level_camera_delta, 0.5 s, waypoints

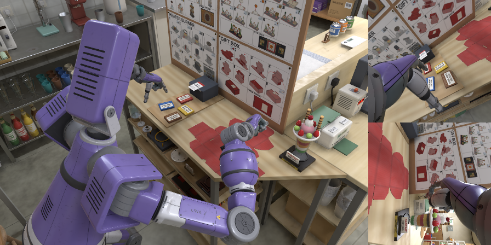R 268 781 808, 74 66 9, 8 -22 97, 0, tips 33 78 95, 29 110 121, 5 40 64, -10 38 59. L -180 794 1113, 0 100 0, -80 0 -60, 72, tips 15 12 123, 15 -106 124, 6 -44 75, -10 -40 67. Base. Camera 1800, -4 66 75, 100 6 0

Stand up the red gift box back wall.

R477578456496557585501t500500500m500499501r500500500 L500500500500500500499t500500500i500500500m500501500r500500500 B500500500
